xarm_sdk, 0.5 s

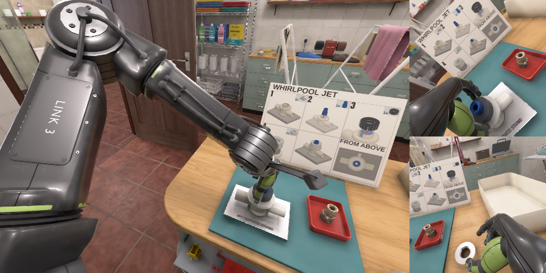R 403 -292 88, 26 70 -67, 94 -34 1, 32, tips 15 14 124, 15 79 125, 7 43 74, -10 40 66, -21 39 59. L 445 76 105, 0 0 -100, -100 8 0, 57, tips 15 -11 124, 24 -83 126, 6 -83 126, -10 -40 66, -21 -39 60. Base. Camera 96 45 488, 71 43 -56, 52 -85 0
right.set_servo_cartesian([403.4, -292.0, 88.1, 178.9, -48.1, 71.1])
right.set_gripper_position(286)
right.move_thumb(14.8, 14.0, 124.3)
right.move_index(14.9, 79.3, 125.4)
right.move_middle(6.7, 43.2, 73.7)
right.move_ring(-10.0, 40.4, 66.0)
right.move_little(-21.2, 39.4, 59.2)
left.set_servo_cartesian([445.5, 76.2, 104.7, -179.9, 0.0, -94.8])
left.set_gripper_position(505)
left.move_thumb(15.2, -10.8, 124.1)
left.move_index(23.9, -82.7, 125.5)
left.move_middle(6.4, -82.9, 125.6)
left.move_ring(-9.8, -40.2, 65.8)
left.move_little(-21.0, -38.6, 59.5)
base.move(0.0, 0.0, 0.0)

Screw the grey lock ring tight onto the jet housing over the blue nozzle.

right.set_servo_cartesian([403.5, -293.2, 87.4, 179.0, -48.1, 71.0])
right.move_thumb(14.7, 13.3, 124.4)
right.move_index(14.8, 79.4, 125.8)
right.move_middle(6.7, 43.2, 73.8)
right.move_ring(-10.0, 40.4, 66.2)
right.move_little(-21.0, 39.4, 59.2)
left.set_servo_cartesian([445.8, 74.7, 104.1, -179.8, -0.2, -41.1])
left.set_gripper_position(416)
left.move_thumb(15.2, -16.1, 124.1)
left.move_index(23.9, -77.5, 125.5)
left.move_middle(6.4, -77.5, 125.6)
left.move_little(-21.1, -39.1, 59.1)
